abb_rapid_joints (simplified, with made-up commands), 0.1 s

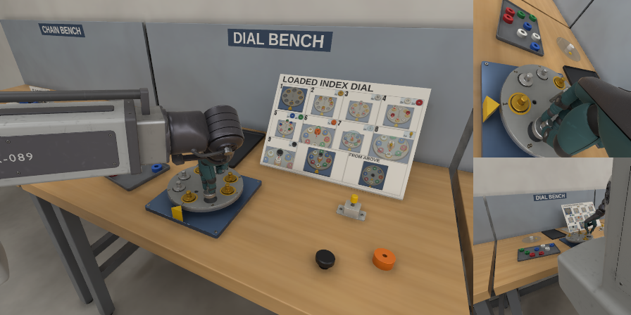R joints 40 84 25 38 -83 -92, 500 -231 83, 1 0 -100, 68 73 1, 0, tips 14 40 121, 25 58 122, 6 51 122, -8 29 64, -17 31 56. Torso joints 618. Base. Camera 41 -588 494, 74 45 -50, 50 -86 -3
MoveAbsJ [40.0,83.8,25.3,37.6,-83.0,-91.7], v10, fine, tool0;
g_MoveTo 0.0;
Set_thumb [14.5,39.6,120.9];
Set_index [24.8,58.3,122.0];
Set_middle [5.7,50.5,121.9];
Set_ring [-7.6,29.1,63.6];
Set_little [-17.1,31.1,56.3];
Set_torso [617.6];
Set_base [0.0,0.0,0.0];

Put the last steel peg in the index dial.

MoveAbsJ [39.9,83.5,27.0,37.4,-83.1,-91.9], v80, fine, tool0;
Set_thumb [17.6,51.0,116.4];
Set_index [21.7,47.4,118.7];
Set_middle [5.7,50.6,121.9];
Set_ring [-7.8,29.3,62.2];
Set_little [-16.5,30.7,57.5];
Set_base [0.1,0.0,0.0];
